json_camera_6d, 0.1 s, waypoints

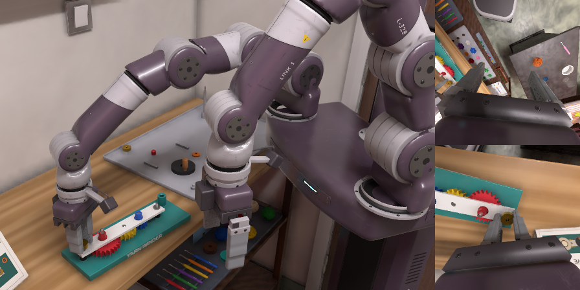R -291 207 999, -4 87 49, -31 45 -84, 27. L 9 156 772, -5 87 48, 36 47 -81, 94. Base. Camera 743, 5 -87 -48
{"right": {"position": [-0.291, 0.207, 0.999], "rotation": [0.951, 0.187, -0.248, -0.307, 0.451, -0.838], "gripper": 0.027}, "left": {"position": [0.009, 0.156, 0.772], "rotation": [0.933, -0.136, 0.332, 0.356, 0.467, -0.809], "gripper": 0.094}, "base": [0.000, 0.000, 0.000]}

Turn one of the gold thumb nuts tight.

{"right": {"position": [-0.291, 0.207, 0.999], "rotation": [0.683, 0.380, -0.624, -0.730, 0.304, -0.613], "gripper": 0.000}, "left": {"position": [0.009, 0.156, 0.772], "rotation": [0.933, -0.135, 0.333, 0.356, 0.467, -0.809], "gripper": 0.094}, "base": [0.000, 0.000, 0.001]}
